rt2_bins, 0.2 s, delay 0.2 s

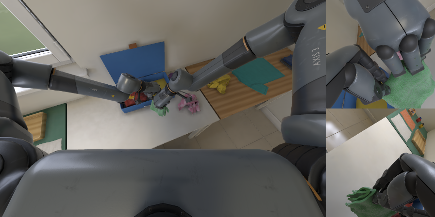R 412 3 216, 21 -3 -98, -45 89 -12, 2, tips 15 32 124, 24 51 125, 6 51 126, -13 48 121. L 478 43 214, 6 -8 -100, -46 88 -10, 4, tips 19 -32 124, 24 -51 125, 6 -53 125, -13 -47 121. Base. Head 0 63. Camera 113 0 774, 45 0 -89, 0 -100 0

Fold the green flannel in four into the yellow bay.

0 149 124 129 122 122 124 255 128 128 128 128 128 128 128 128 128 128 128 128 149 124 129 122 122 125 255 128 128 128 128 128 128 128 128 128 128 128 128 128 128 128 128 128
